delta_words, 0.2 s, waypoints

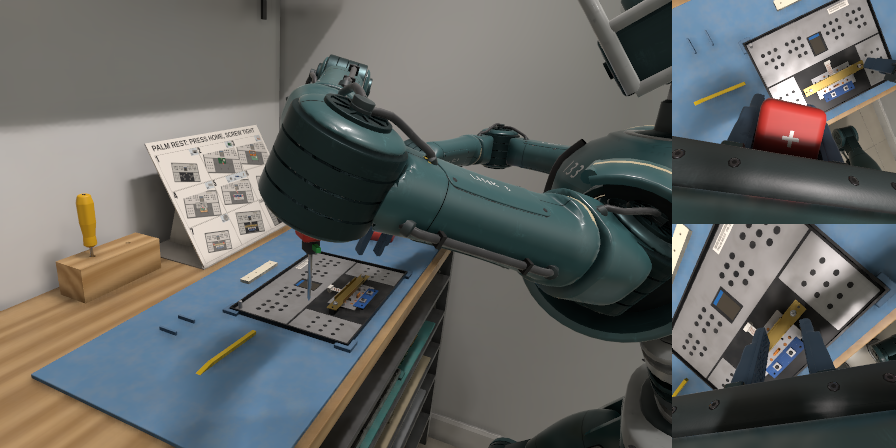R 88 362 894, -30 93 18, 88 20 44, 34. L -30 217 703, -19 90 39, 90 0 44, 42. Base. Camera 458, 2 33 94, 100 -5 0

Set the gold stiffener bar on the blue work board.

R left 19 down 8 near 28 tipnear 7 cw 20 tipright 5 L left 19 up 2 near 35 cw 1 close 10 B500500500
